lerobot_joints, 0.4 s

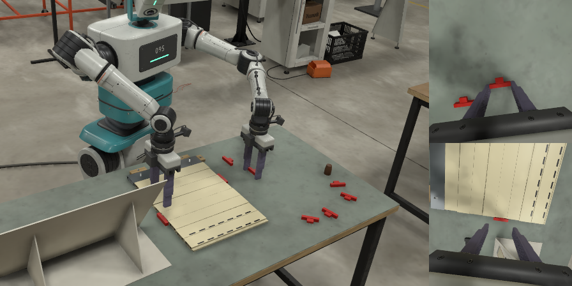R joints -45 136 21 99 -59 56 136, 462 -356 98, 0 0 -100, 94 -35 0, 65. L joints 80 13 -91 66 82 -83 123, 542 63 12, -1 0 -100, 94 -35 0, 55. Torso joints 392. Base. Camera 1228 -1304 1006, -46 73 -50, 82 57 8
{"right_j1.pos": -45.1, "right_j2.pos": 136.2, "right_j3.pos": 21.0, "right_j4.pos": 98.7, "right_j5.pos": -59.0, "right_j6.pos": 56.2, "right_j7.pos": 136.4, "right_grip.pos": 50, "left_j1.pos": 79.7, "left_j2.pos": 13.0, "left_j3.pos": -91.2, "left_j4.pos": 66.1, "left_j5.pos": 82.5, "left_j6.pos": -82.9, "left_j7.pos": 123.1, "left_grip.pos": 43, "t1.pos": 392.2, "forward.pos": 0.0, "left.pos": 0.0, "turn_left.pos": 0.0}

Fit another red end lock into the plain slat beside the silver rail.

{"right_j1.pos": -44.9, "right_j2.pos": 136.2, "right_j3.pos": 21.1, "right_j4.pos": 98.8, "right_j5.pos": -58.9, "right_j6.pos": 56.4, "right_j7.pos": 136.4, "right_grip.pos": 50, "left_j1.pos": 83.9, "left_j2.pos": 14.2, "left_j3.pos": -90.3, "left_j4.pos": 69.6, "left_j5.pos": 85.4, "left_j6.pos": -86.4, "left_j7.pos": 119.9, "left_grip.pos": 39, "t1.pos": 391.1, "forward.pos": 0.0, "left.pos": 0.0, "turn_left.pos": 0.0}
